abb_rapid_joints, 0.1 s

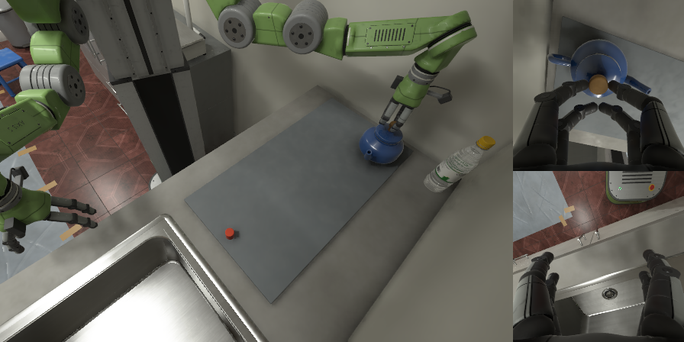R joints 18 -30 83 61 119 149 11, 431 -307 86, 0 0 -100, 0 100 0, 126, tips 18 -74 147, 18 74 147, -18 74 147, -18 -74 147. L joints 46 33 52 20 130 134 -151, 476 605 147, 0 0 -100, 57 -82 0, 27, tips 18 21 146, 18 -22 146, -18 -8 142, -18 8 142. Torso joints 793. Base. Camera 790 4 652, -49 27 -83, 40 91 5
T_ROB_R: MoveAbsJ [17.6,-30.1,82.8,60.5,118.8,149.3,11.2], vmax, fine, tool0;
T_ROB_R: g_MoveTo 126.1;
T_ROB_R: Set_thumb [18.5,-73.8,146.7];
T_ROB_R: Set_index [18.4,73.7,146.7];
T_ROB_R: Set_middle [-18.4,73.7,146.7];
T_ROB_R: Set_ring [-18.4,-73.7,146.7];
T_ROB_L: MoveAbsJ [45.9,33.1,52.5,20.3,130.4,134.1,-150.5], vmax, fine, tool0;
T_ROB_L: g_MoveTo 27.0;
T_ROB_L: Set_thumb [18.3,21.0,146.0];
T_ROB_L: Set_index [18.4,-22.1,146.1];
T_ROB_L: Set_middle [-18.4,-8.1,141.7];
T_ROB_L: Set_ring [-18.4,8.1,141.7];
Set_torso [792.7];
Set_base [0.0,0.0,0.0];

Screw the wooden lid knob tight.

T_ROB_L: MoveAbsJ [45.1,33.9,47.8,26.1,128.0,137.6,-123.7], vmax, fine, tool0;
T_ROB_L: g_MoveTo 38.9;
T_ROB_L: Set_thumb [18.3,28.0,146.0];
T_ROB_L: Set_index [18.4,-28.0,146.1];
T_ROB_L: Set_middle [-18.4,-22.1,144.7];
T_ROB_L: Set_ring [-18.4,22.1,144.7];
Set_base [0.0,-0.1,0.0];
